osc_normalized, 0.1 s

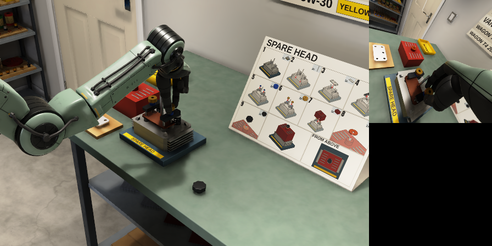R 733 127 143, 1 -1 -100, 71 71 0, 16, tips 20 39 148, 30 74 150, 8 74 149, -13 50 68. Base. Camera 111 -810 785, 49 69 -53, 81 -58 0

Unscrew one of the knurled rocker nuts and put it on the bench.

[0.002, -0.003, 0.011, 0.000, -0.002, 0.046, 0.99, 0.000, 0.000, 0.000, 0.000, 0.000, 0.000, 0.000, 0.000, 0.000, 0.000, 0.000, 0.000, 0.000, 0.000, 0.000]
